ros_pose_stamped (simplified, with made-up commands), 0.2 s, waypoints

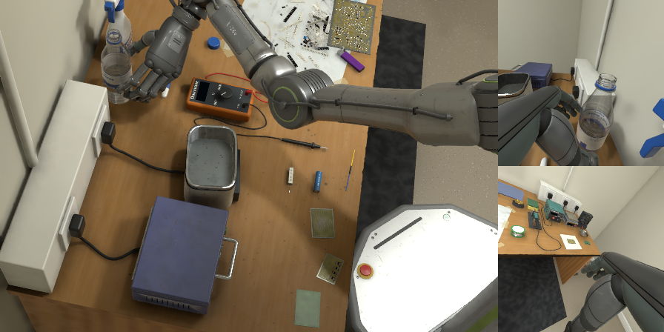R 688 -495 182, 0 0 -100, 100 0 0, 114, tips 18 -13 147, 25 124 148, 5 125 149, -15 125 145, -33 123 122. L 730 582 91, 37 54 -75, 80 -59 -3, 85, tips 18 -5 148, 25 -107 149, 5 -107 149, -15 -107 144, -33 -110 129. Camera -138 1027 1391, 35 -36 -86, -57 -82 11
right_pose: {position: {x: 0.6877, y: -0.4953, z: 0.1822}, orientation: {x: -0.707, y: -0.707, z: 0.001, w: 0.001}}
right_gripper: {position: 0.1142}
right_thumb: {thumb_x: 0.0177, thumb_y: -0.0126, thumb_z: 0.1470}
right_index: {index_x: 0.0251, index_y: 0.1241, index_z: 0.1484}
right_middle: {middle_x: 0.0047, middle_y: 0.1246, middle_z: 0.1491}
right_ring: {ring_x: -0.0149, ring_y: 0.1251, ring_z: 0.1447}
right_little: {little_x: -0.0334, little_y: 0.1229, little_z: 0.1224}
left_pose: {position: {x: 0.7297, y: 0.5823, z: 0.0912}, orientation: {x: -0.838, y: -0.418, z: -0.307, w: 0.171}}
left_gripper: {position: 0.0848}
left_thumb: {thumb_x: 0.0182, thumb_y: -0.0046, thumb_z: 0.1476}
left_index: {index_x: 0.0248, index_y: -0.1071, index_z: 0.1492}
left_middle: {middle_x: 0.0051, middle_y: -0.1071, middle_z: 0.1492}
left_ring: {ring_x: -0.0146, ring_y: -0.1075, ring_z: 0.1443}
left_little: {little_x: -0.0327, little_y: -0.1096, little_z: 0.1288}

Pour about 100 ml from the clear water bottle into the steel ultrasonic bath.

right_pose: {position: {x: 0.6877, y: -0.4951, z: 0.1825}, orientation: {x: -0.707, y: -0.707, z: 0.001, w: 0.000}}
left_pose: {position: {x: 0.6926, y: 0.5289, z: 0.1162}, orientation: {x: -0.823, y: -0.401, z: -0.361, w: 0.180}}
left_gripper: {position: 0.0884}
left_thumb: {thumb_x: 0.0182, thumb_y: -0.0016, thumb_z: 0.1477}
left_index: {index_x: 0.0248, index_y: -0.1088, index_z: 0.1492}
left_middle: {middle_x: 0.0050, middle_y: -0.1088, middle_z: 0.1492}
left_ring: {ring_x: -0.0146, ring_y: -0.1104, ring_z: 0.1443}
left_little: {little_x: -0.0327, little_y: -0.1112, little_z: 0.1282}
